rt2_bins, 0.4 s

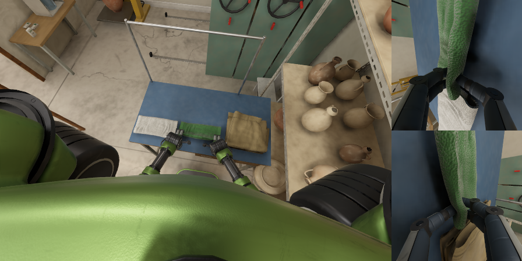R 405 -80 840, 71 1 -70, 70 0 71, 2, tips 0 -7 141, 12 13 146, -12 12 145. L 405 164 839, 72 0 -70, -70 0 -72, 2, tips 0 6 140, 12 -14 146, -12 -13 145. Base. Camera 86 9 1800, 35 6 -93, 16 -99 0

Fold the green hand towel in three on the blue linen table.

0 124 128 128 128 139 128 198 128 101 138 128 151 135 128 151 135 125 128 128 128 139 128 197 128 155 138 128 106 135 128 106 135 128 128 128
